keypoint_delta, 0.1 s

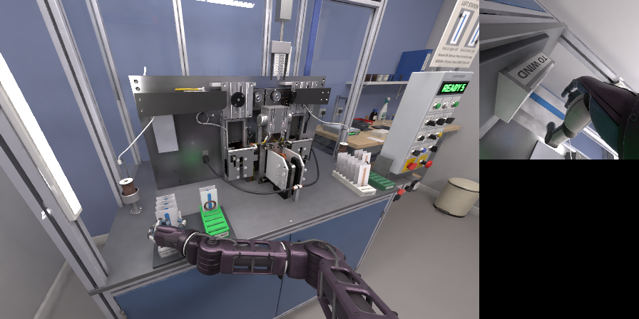R -222 400 386, -37 8 93, -93 0 -37, 36, tips 13 6 94, 12 73 95, 5 37 63, -8 34 56, -18 33 50. Base. Head -20 26. Camera 497, 0 44 90, 100 0 0

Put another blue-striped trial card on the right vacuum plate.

R497499510503501502495501499t500500500i500500500m500500499r500500500l500500500 B500500500
